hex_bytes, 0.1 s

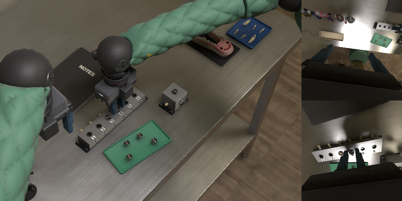R -52 1097 797, 0 100 0, 64 0 77, 22. L -178 840 516, 0 100 0, 72 0 70, 110. Camera 1147, 3 80 60, 100 -4 0

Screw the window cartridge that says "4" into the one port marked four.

8038047FE80B8045E2CEA800800800800800800000
